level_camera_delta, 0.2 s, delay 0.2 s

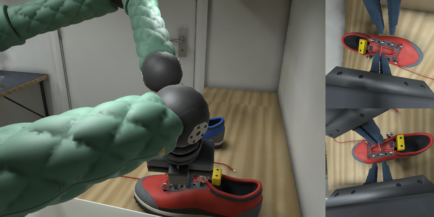R 34 347 462, 7 88 47, 99 1 -16, 14. L 53 353 533, 28 93 -25, -91 34 25, 4. Base. Camera 467, 0 38 92, 100 1 0

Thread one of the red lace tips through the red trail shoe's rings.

R509514510500500500500 L501509492488504503496 B500500500
